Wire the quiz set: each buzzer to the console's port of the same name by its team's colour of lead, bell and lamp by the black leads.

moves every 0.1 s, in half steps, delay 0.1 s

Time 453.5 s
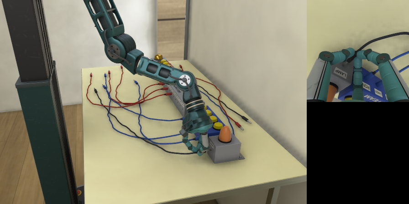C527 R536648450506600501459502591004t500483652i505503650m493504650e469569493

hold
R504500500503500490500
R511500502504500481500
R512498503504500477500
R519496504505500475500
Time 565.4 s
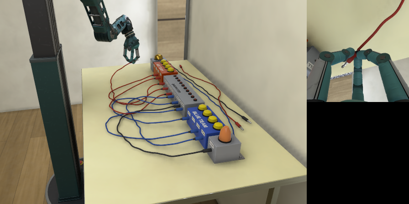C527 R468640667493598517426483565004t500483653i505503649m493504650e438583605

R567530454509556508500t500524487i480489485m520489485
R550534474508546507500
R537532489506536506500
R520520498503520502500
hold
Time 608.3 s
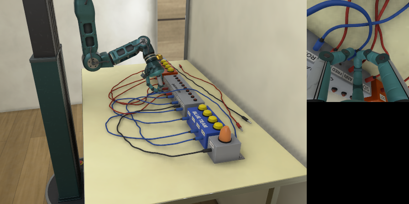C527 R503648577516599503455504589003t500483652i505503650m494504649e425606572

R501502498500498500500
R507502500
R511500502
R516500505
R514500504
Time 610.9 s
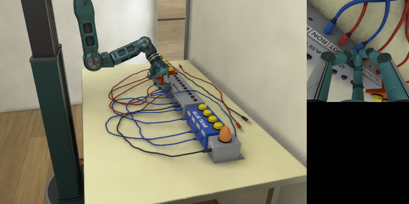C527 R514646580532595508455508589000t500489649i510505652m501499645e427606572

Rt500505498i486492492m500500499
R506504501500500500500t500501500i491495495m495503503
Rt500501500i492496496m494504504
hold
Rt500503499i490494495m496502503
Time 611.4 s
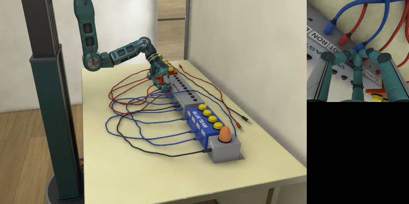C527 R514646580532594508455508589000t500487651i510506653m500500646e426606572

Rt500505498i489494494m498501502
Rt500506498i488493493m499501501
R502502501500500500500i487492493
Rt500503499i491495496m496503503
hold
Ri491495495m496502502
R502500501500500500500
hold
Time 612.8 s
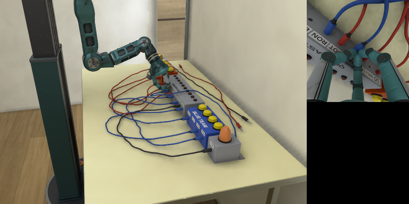C527 R514646580531595508453508588001t500487651i510506652m498501647e426606572

R491508495495490509500t500492501i509505500m482510506
R489506496494488510500t500494501i508505501m482510506
R487506495494488510500i507504501m484509504
R488506493495488509500i506503501m488507503
R485506494495488509500i501501501m492505502
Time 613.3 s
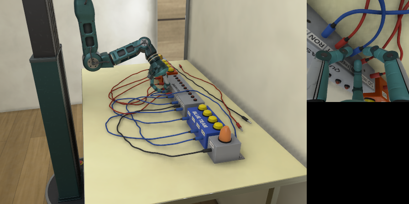C527 R511647578524597506445508583027t500478653i519511652m480511652e425606572

R482508494494488510500
R478510494493488512500m495503502
R478512494493486512500m496503502
R476514493493486512500
R476514490493488512500i505503502m495503503
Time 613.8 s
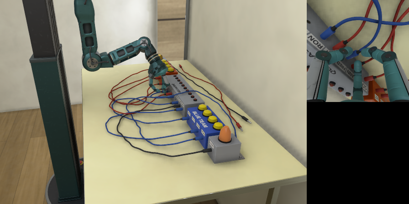C527 R508648577516599505435507576022t500478653i512507650m481511652e424606572

R482510491493492508500i509505503
Ri510506504
Ri511506504m497502502
Ri510506503
Rm498501501
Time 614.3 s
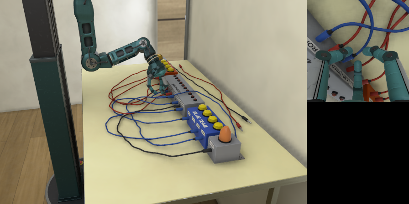C527 R506648576513599503433507574030t500478653i520512653m479512654e423606572

hold
Rm499501500
Rt500504500i496498499m505497499
Rt500505500i493496499m506496499
Rt500505500
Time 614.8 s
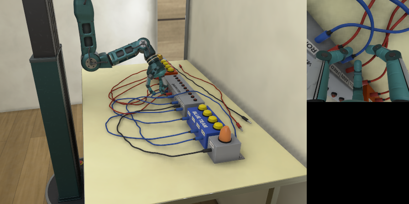C527 R505649576513599502433507573029t500480653i523513654m481511653e423606571

Rt500505500i494496499m506497499
Rt500505500i494496499m505497500
Rt500505500i494496499m505497500
Rt500500499i494497499m504497500
R500500500t500499499i494496499m505497500
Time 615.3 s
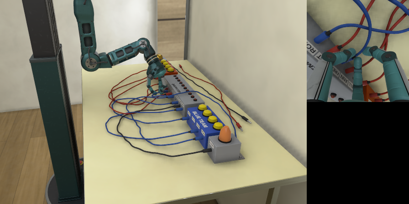C527 R505649576513599502432507573013t500486653i516509654m489506653e423606571

Ri493496499m505497500
Rm505497500
Ri493496499m505497500
Ri493496498m501499499
Ri492496498
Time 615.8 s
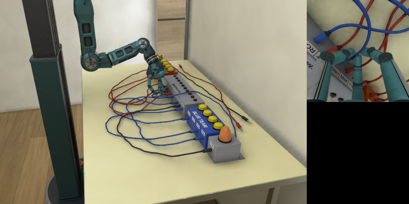C527 R505649576513599502432507573008t500484653i512507654m494504654e423606571

Ri492495498
hold
Rt500508496i487493492m512493493
Rt500519490i474485480m525485481
Rt500529482i465480466m535480467
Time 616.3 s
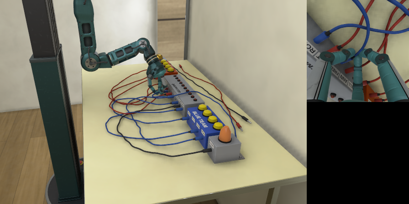C527 R505649576513599502432507573002t500485652i506504652m495503652e423606571

Rt500529481i466481467m535480466
Rt500528482
Ri467481468
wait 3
R506498501
R512496503
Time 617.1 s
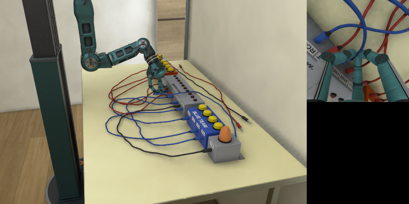C527 R505649576513599502433507574000t500487651i506503652m495503652e423606571

R522494506
R529492510
R535490512
R538490511
R541488513
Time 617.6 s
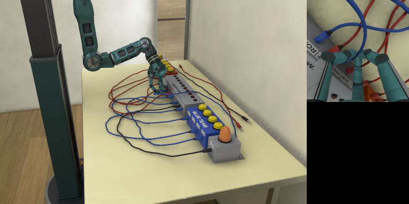C527 R506649576510600501433506574000t500487651i506503652m495503652e427606572

R543488514
R544490512
R541492510
R534494509
R529496506
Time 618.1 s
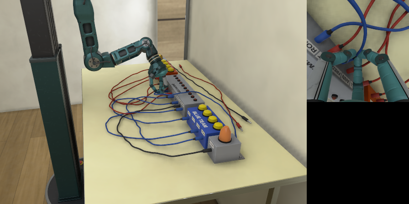C527 R506649576510600501433506574000t500487651i506503652m495503652e427606573

R523498504
R517498503
R516498505
R516498505
hold
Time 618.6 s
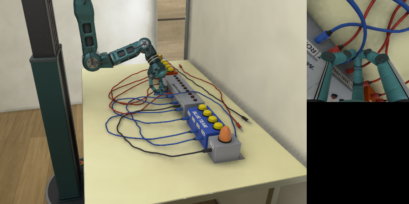C527 R506649576512599502433506574000t500487651i506503652m495503652e425606572

hold
R522492506
R527488509
R533486510
R538486511
R542486511
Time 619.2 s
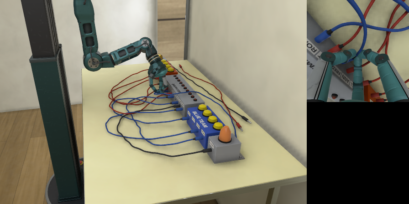C527 R506649576510600501433505574000t500487651i506503652m495503652e427606572

R546484513
R546484513
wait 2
R546486513
hold
R546488513
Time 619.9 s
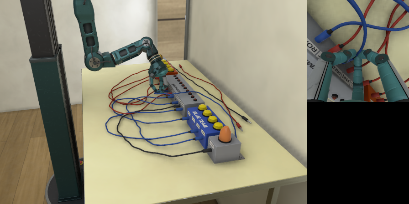C527 R506649576508600501433505574000t500487651i506503652m495503652e428606573

hold
R548488512
R548490512
hold
hold
hold
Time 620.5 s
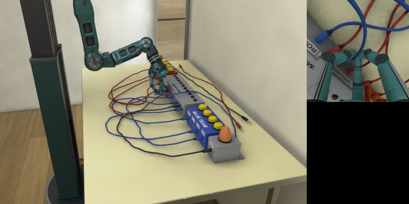C527 R506649576509600501433505574000t500487651i506503652m495503652e429606573

R546490516
hold
R545488518
R533490515
hold
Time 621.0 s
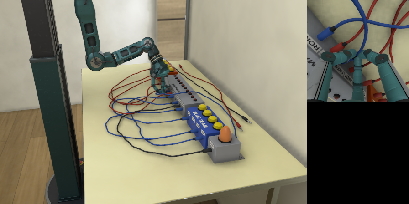C527 R508649577509600501433506574000t500487651i506503652m495503652e429606573

R530488516
hold
R530490516
hold
hold
R523492509
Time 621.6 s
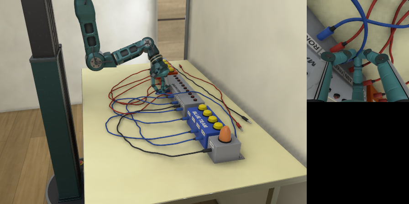C527 R508649577510600501433506574000t500487651i506503652m495503652e429606573

R515494502
R510496499
R504498498
R503498499
hold
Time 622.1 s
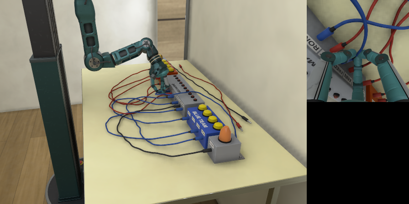C527 R508649577512599502433507574000t500487651i506503652m495503652e426606572

hold
R504500500500500500500t500524484i470483472m531482471
R505502503499500502500t500512493i485492488m515491487
R503502502t500497499i505503498m494503498
R499500502t500492502i513507501m486508501
